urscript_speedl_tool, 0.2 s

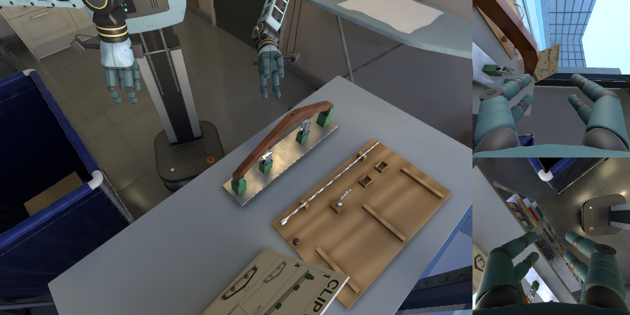R -292 416 493, -14 98 -15, -13 14 98, 41, tips 19 -29 131, 19 29 131, -19 29 131, -19 -29 131. L 81 453 546, 2 5 -100, 0 -100 -5, 57, tips 19 37 131, 19 -37 131, -19 -37 131, -19 37 131. Base. Camera 682, -3 83 56, 100 4 0

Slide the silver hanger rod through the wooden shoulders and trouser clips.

speedl(in_tool([-0.021, -0.005, -0.005, 0.05, 0.01, -0.26]), a=5) # right
rq_move(160) # right
set_thumb([0.000, 0.000, 0.000]) # right
set_index([0.000, 0.000, 0.000]) # right
set_middle([0.000, 0.000, 0.000]) # right
set_ring([0.000, 0.000, 0.000]) # right
speedl(in_tool([0.011, 0.016, -0.027, 0.66, -0.48, 0.07]), a=5) # left
rq_move(124) # left
set_thumb([0.000, 0.000, 0.000]) # left
set_index([0.000, 0.000, 0.000]) # left
set_middle([0.000, 0.000, 0.000]) # left
set_ring([0.000, 0.000, 0.000]) # left
set_base([0.000, 0.000, 0.00])
